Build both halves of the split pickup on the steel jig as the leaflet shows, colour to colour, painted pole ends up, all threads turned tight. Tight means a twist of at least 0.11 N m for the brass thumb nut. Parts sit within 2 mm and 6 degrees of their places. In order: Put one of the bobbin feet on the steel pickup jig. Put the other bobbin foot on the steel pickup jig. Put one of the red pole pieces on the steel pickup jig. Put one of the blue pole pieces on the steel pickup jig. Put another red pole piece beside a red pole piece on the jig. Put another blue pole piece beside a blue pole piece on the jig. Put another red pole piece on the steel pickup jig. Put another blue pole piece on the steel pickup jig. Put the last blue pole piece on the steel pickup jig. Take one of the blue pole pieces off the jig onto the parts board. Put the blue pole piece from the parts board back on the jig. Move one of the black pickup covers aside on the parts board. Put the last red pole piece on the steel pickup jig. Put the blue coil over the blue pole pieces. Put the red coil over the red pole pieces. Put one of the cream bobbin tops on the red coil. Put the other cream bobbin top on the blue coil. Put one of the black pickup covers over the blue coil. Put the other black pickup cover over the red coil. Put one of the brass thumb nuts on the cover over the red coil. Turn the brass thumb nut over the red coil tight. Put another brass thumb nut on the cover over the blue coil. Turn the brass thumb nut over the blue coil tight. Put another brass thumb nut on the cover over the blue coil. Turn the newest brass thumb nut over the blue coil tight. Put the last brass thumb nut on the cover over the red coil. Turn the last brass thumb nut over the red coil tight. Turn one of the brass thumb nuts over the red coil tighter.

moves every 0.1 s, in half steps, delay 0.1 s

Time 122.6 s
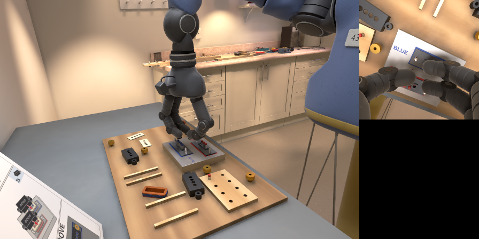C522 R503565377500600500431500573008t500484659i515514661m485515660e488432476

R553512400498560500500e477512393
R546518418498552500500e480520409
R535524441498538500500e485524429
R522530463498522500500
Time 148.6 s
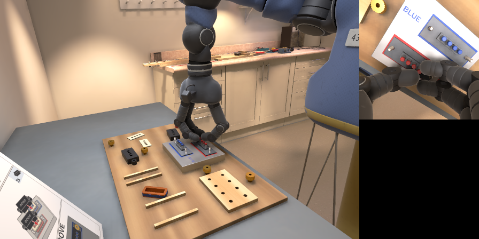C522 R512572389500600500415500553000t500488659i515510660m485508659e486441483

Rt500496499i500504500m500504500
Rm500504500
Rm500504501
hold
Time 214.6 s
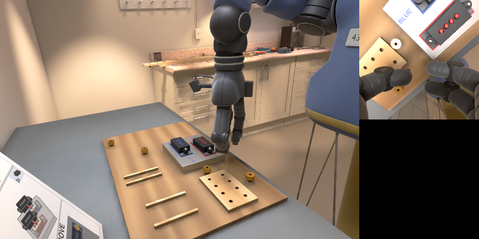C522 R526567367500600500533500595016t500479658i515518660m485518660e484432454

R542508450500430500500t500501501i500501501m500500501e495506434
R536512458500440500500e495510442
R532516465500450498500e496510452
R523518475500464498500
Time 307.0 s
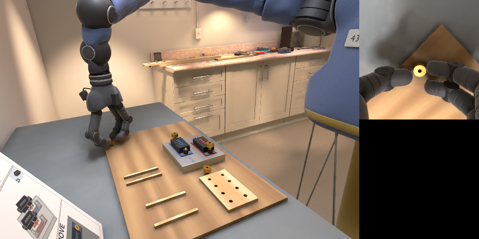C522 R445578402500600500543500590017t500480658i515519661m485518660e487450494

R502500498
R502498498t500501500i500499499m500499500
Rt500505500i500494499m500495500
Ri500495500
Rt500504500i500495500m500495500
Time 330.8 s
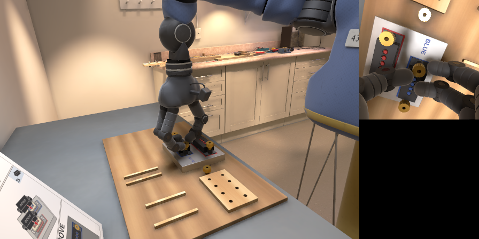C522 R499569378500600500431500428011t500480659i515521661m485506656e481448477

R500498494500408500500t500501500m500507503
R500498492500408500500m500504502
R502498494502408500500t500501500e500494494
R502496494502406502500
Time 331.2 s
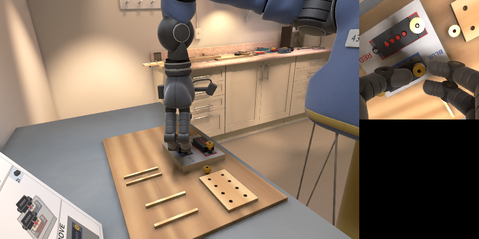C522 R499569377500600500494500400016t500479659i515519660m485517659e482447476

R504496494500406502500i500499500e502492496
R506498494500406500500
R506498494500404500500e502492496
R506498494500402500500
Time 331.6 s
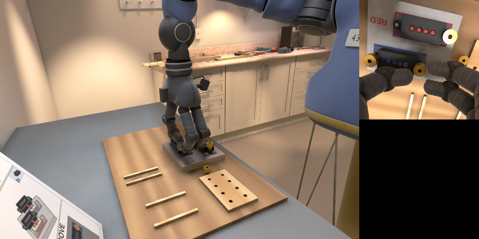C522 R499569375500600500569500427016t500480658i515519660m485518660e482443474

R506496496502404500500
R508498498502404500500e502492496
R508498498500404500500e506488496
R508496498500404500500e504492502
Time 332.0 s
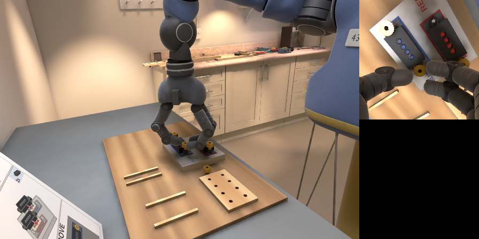C522 R500569375500600500599500484016t500480658i515518660m485518660e483442472

R508498500500404500500e504494502
R508498502500404500500
R508496502500406500500
R506496502500406500500e504494506
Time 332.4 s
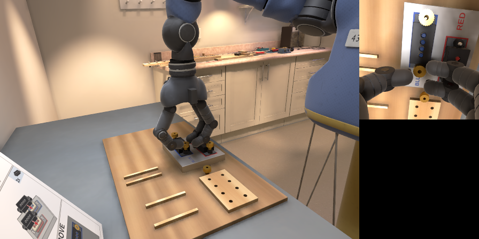C522 R502569375500600500584500555016t500480658i515518660m485518660e484439472

R504498502500406500500
R504498502500408500500
R504498504502408500500e504492502
R504498504502408502500
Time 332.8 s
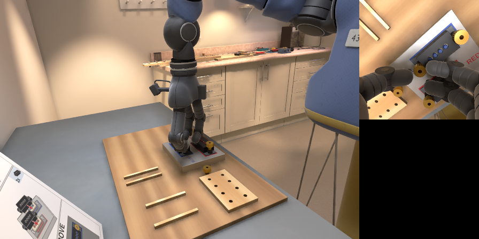C522 R502569376500600500527500596016t500480658i515518660m485518660e484438472

R504496504500408502500
R502496504500408500500e504498510
R500498504500408500500
R498498504500408500500e506494506
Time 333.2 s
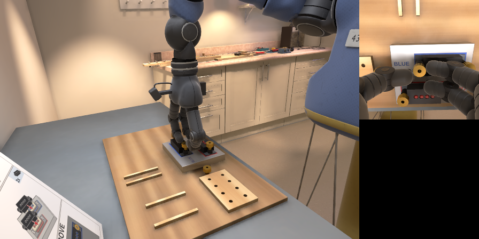C522 R502569377499600500458500591016t500480658i515518660m485518660e485435473

R498498504502408500500
R498496502502408500500e504494502
R498498500500406500500
R498500500500408500500e504494504
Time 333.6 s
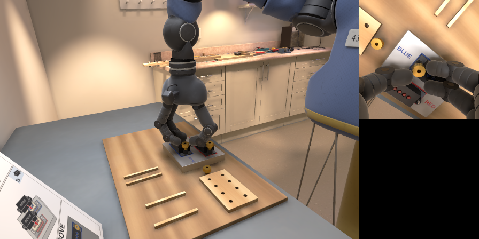C522 R501569378500600500409500541016t500480658i515518660m485518660e486433473

R498500500502424500500t500505500i500495500m500495500
R500500498500458500500
R502502498500488500500t500499500i500495500m500495500
Rt500498500i500499500m500495500
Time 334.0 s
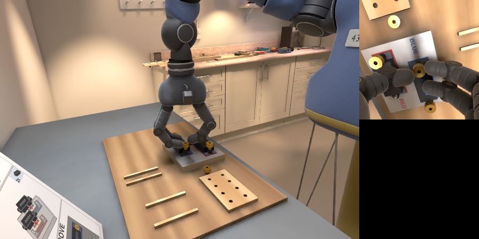C522 R500570378500600500401500488010t500482659i515516661m485515660e487432473

Rm500495500
Rm500495500
Rt500502499i500498499m500500499
R504498500500516500500t500507497i500494497m500498498
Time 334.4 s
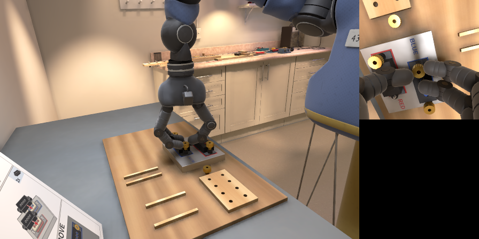C522 R500570378500600500401500488009t500480659i515515661m485509660e487432472

R506498500500552500500t500511494i500490495m500494496
R508498498500580500500t500514493i500487493m500491495e496510506
R506498498500592500500m500493496e496510506
R506498496500594500500t500514493i500484493m500495498
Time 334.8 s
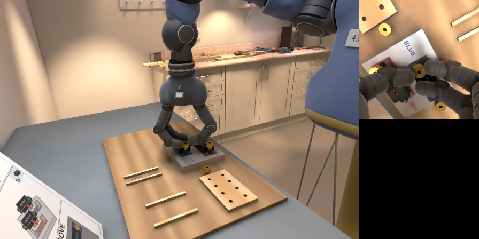C522 R501570378500600500403500523004t500483658i515516661m485504656e486433473

R506498496500592502500t500514492i500484492e494514504
R504498496500592502500
R504498496500594500500e496512504
R504498496498594500500
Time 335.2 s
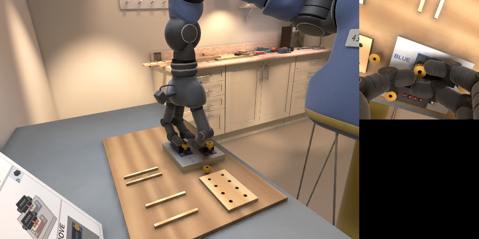C522 R502570377499600500441499581001t500484659i515516662m485499654e485435472

R502498494498594500500e496512504
R502498494500594500500
R502498494500594500500e496510500
R500498494498592500500
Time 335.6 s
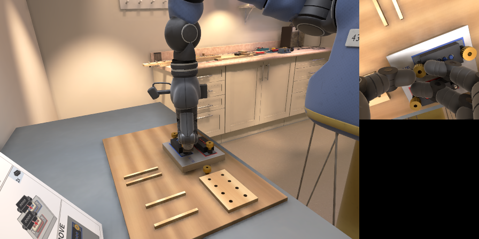C522 R502570376500600500509500600001t500484659i515516662m485499654e484437472

R500498496498592500500
R500498496500592500500e494516504
R498498496500594500500
R498498496500596502500e496512504
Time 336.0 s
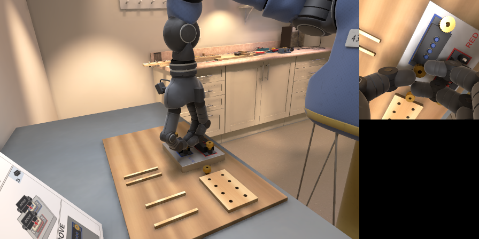C522 R502570375500600500571500570001t500484659i515516662m485499654e483439472

R498498498498596502500
R498498498498596500500e497514512
R498498498500596500500
R498498500500596500500e498512506
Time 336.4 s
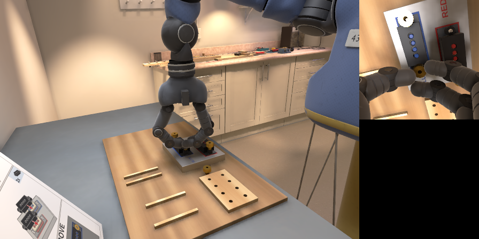C522 R501570375500600500600500504001t500484659i515516662m485499654e483442473

R498498500498596502500t500515491i500481490m500498499
R498498500500596502500e495516512
R498498502500596500500e498514510
R500498502500598500500
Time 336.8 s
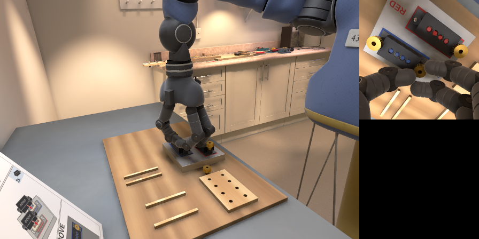C522 R499570375500600500577500436001t500484659i515516662m485499654e482444474

R500498502500596502500e498512510
R500498502500594502500
R502498502500594502500e500510510
R502498502500592500500
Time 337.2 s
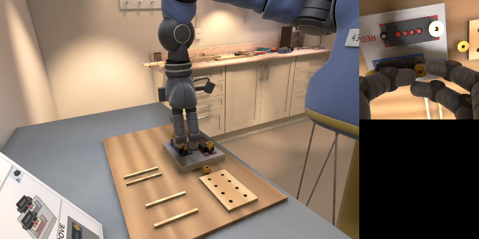C522 R499570377500600500513500401001t500484659i515516662m485499654e482446476

R502498502500592500500e500510510
R502498502500594500500
R504498502500594502500
R504498502500580502500t500510495i500487494m500499500e498512508
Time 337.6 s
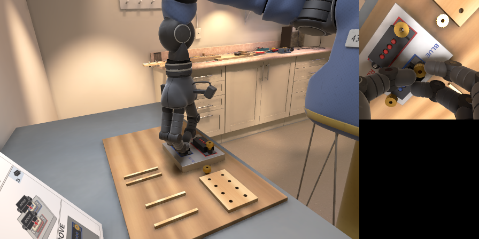C522 R499570378500600500445500416001t500484659i515516662m485499654e482448477

R502498500500546500500t500502499i500497499
R500496498t500499500i500501500m500501500
Rt500497500i500503500m500503500
R500496498500486500500t500497500i500505500m500504500
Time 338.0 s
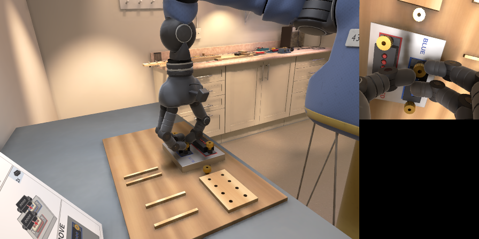C522 R500569378500600500418500443002t500483660i515516662m485499655e481449478

R500496496502452500500t500496499i500506500m500508501e502492500
R500496496502420500500t500496499i500502499m500514503
R500496494500408500500t500499499i500499498m500514504
R500496494500408500500t500501500m500510504e502494500
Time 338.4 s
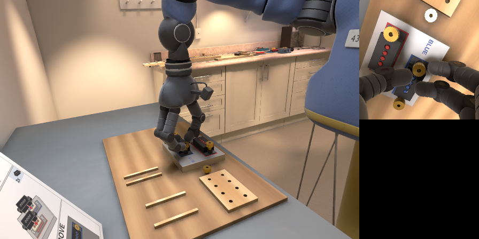C522 R499569377500600500441500419013t500478659i515521662m485507656e482448477

R502496494500408500500t500502500i500498499m500506502
R502496492500408500500e502492494
R502498494502406502500m500502501e500492494
R504498494500406502500
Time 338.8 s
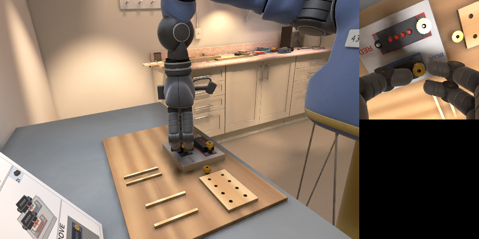C522 R499569376500600500518500402016t500480659i515519660m485518659e482445475

R506498494500406500500e502494498
R506498496502404500500
R506496494502404500500e500494494
R506498494500404500500e502492498
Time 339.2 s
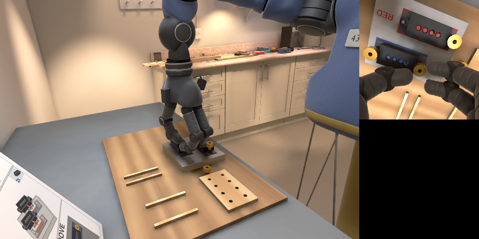C522 R499569375500600500573500432016t500480659i515519660m485519660e482443474

R508498496500404500500
R508496498500404500500
R508496500500404500500e506492498
R508498500500404500500e506488500
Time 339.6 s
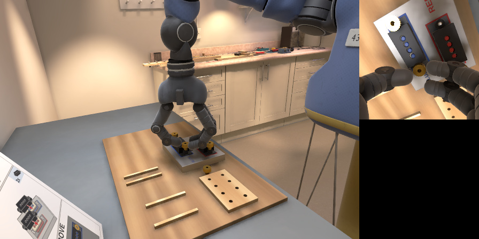C522 R501569375500600500600500508016t500480659i515519660m485519660e483440472

R508498500500404500500e504494502
R506498502502406500500e502496504
R506496502500408500500
R506496502500406500500e504494506
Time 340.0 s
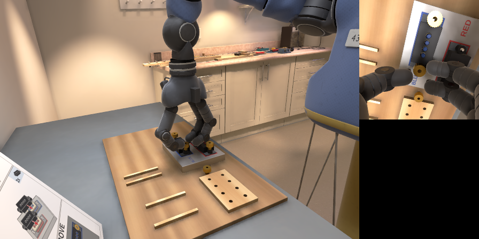C522 R502569375500600500575500566016t500480659i515519660m485519660e484439472

R506498504500408502500
R504498504500408500500
R502498504502408500500e504494506
R502498504502408500500
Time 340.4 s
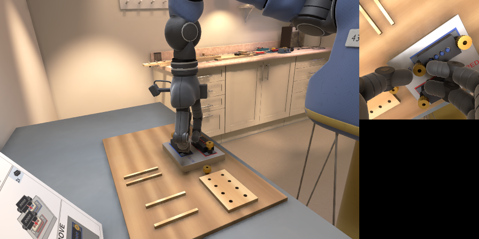C522 R502569376500600500513500599016t500480659i515519660m485519660e484437473

R502496504500408500500e506494506
R500496504500408500500
R500498504500408500500e504494506
R500500504500408500500
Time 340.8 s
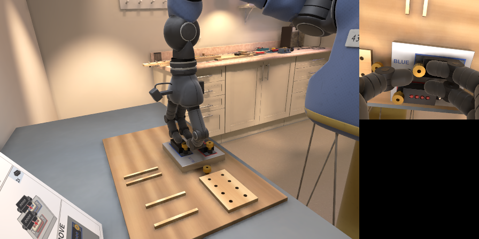C522 R502569377500600500445500584016t500480659i515519660m485519660e486435473

R498498502500406500500
R498498502502406500500e504494502
R498498500502408500500
R498498498500418500500t500505500i500495500m500495500
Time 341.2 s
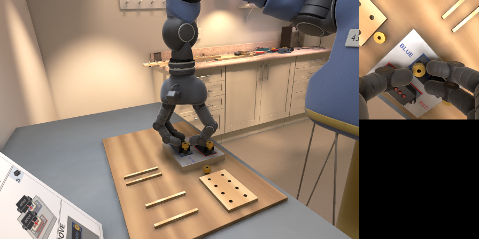C522 R501569378500600500404500527016t500480659i515519660m485519660e486433473

R498500498500452500500e500500504
R500500500500484500500t500505500i500495500m500495500
R502500498t500499500i500499500m500495500
Rt500499499m500495500
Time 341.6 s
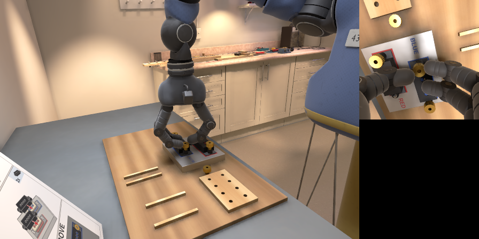C522 R500569378500600500401500487010t500483659i515516661m485514660e487432473

Rm500495500
Rt500501499i500498499m500500499
R504498500500510502500t500507497i500494497m500497497
R506498498500544502500t500512494i500490495m500493495
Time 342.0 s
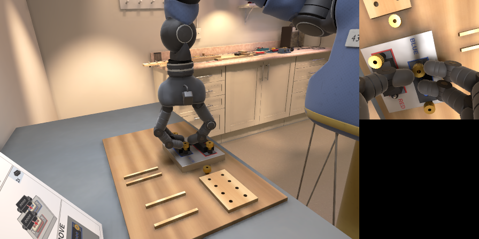C522 R500570378500600500401500488008t500482658i515515661m485509660e487432473

R506498498500578500500t500514492i500487493m500491495e496510506
R506498498500590500500
R506498496500592500500t500515492i500485492m500496498e496512504
R506498496500594500500i500484492
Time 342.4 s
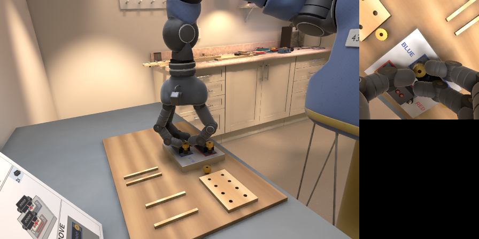C522 R501570378500600500407500536003t500483658i515516661m485502655e486434473

R504498496500594500500m500498500e496512506
R504500496500594500500
R502500496500592502500e494514504
R502500496500592502500
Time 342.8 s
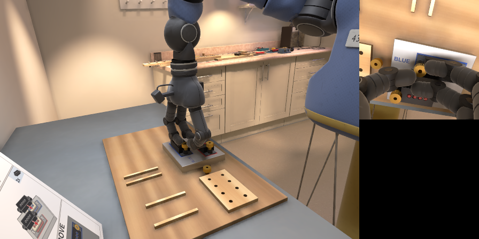C522 R502570377500600500453500588001t500484659i515517661m485500654e485436472

R502500496500594500500e494514504
R500500496498594500500
R500500496498594500500e498510504
R500500496500594500500
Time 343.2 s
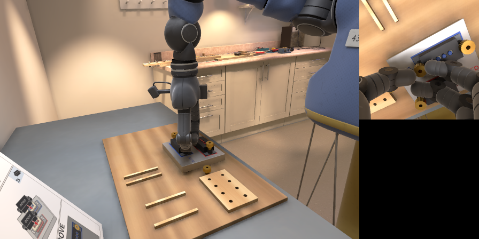C522 R502570376500600500521500598001t500484659i515517661m485499655e484438472

R500500496500594500500
R500500496500592500500e494516506
R498500498500594500500
R498500498500598502500e494518508
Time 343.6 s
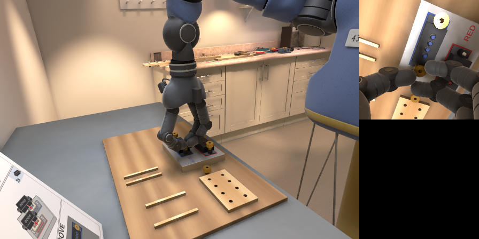C522 R501570375500600500585500553001t500484659i515517661m485499655e483440472

R500500498500586502500
R500500500498568500500e500510508
R500500500498558500500
R502500500500556500500
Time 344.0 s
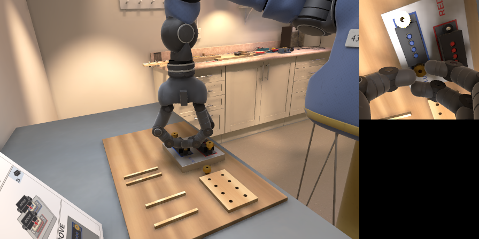C522 R500570375500600500600500501001t500485659i515517661m485499655e483441472

R502500500500554500500
R502500500500554500500e498510508
R502500500500554502500
R502500500500554502500
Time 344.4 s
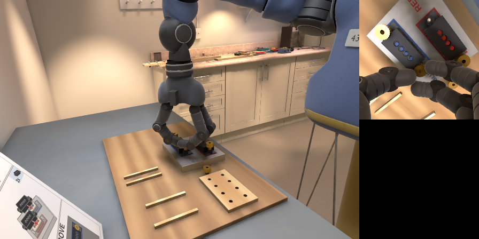C522 R500570375500600500592500461001t500485659i515517662m485499655e482443473

R502500500500554500500e498512510
R502500500500554500500
R502500500500554500500
R502500500500554502500e498510510
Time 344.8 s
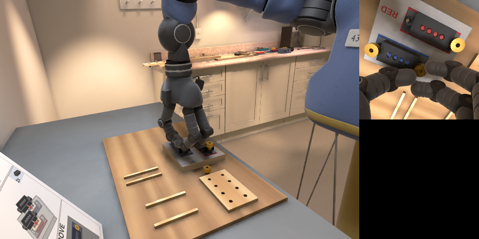C522 R499570376500600500569500427001t500485659i515517661m485499655e482444474

R502500500500556502500
R502500500500556500500e500508508
R502500500498554500500
R502498500500554502500
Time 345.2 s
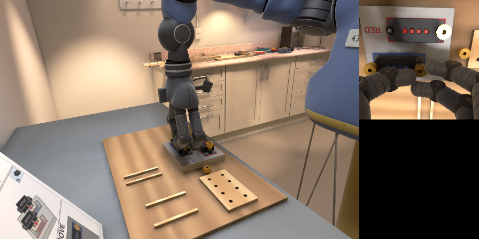C522 R499570376500600500533500406001t500485659i515517661m485499655e482445475

R502498500500546502500
R502500498500530500500e500504506
R500500498500522500500
R502498498500498500500t500513492i500483490
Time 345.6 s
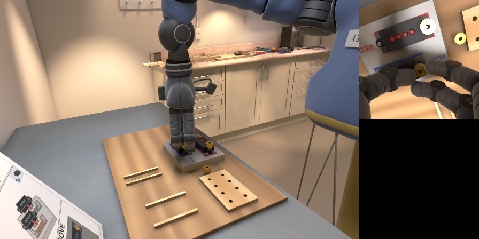C522 R499570377500600500500500400001t500485659i515517662m485499655e482446476

hold
hold
hold
hold
Rt500511494i500485492
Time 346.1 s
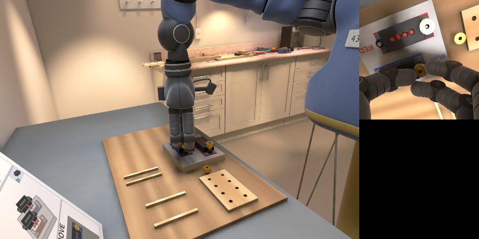C522 R499570377500600500503500400001t500484659i515517662m485499655e482446476

Rt500505497i500493497
Rt500499500i500501500m500501500
Rt500498500i500502500m500502500
Rt500497500i500504500m500504500
Rt500496500i500505500m500505500
Rt500494500i500504499m500514503
Rt500497500i500500499m500514504
Ri500498499m500512504
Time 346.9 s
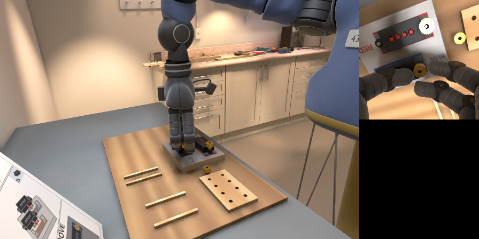C522 R499570377500600500503500400012t500480659i515521661m485506655e482446476

Rt500501500
Rm500503502
R502494500m500502501
R504488500500500502500
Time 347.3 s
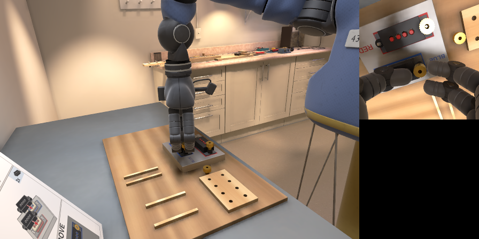C522 R499570377500600500503500400018t500479659i515520661m485518659e482446476

R504482498
R504480498t500501500i500499500
R500480502500490500500
R498480508500478500500
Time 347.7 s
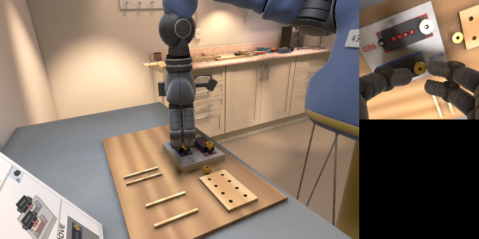C522 R499567377499600500503500400018t500479659i515520660m485519660e483445477

R495482516502462500500
R493486520502448500500e511492527
R491490526500436500500e515494533
R489492530500428500500
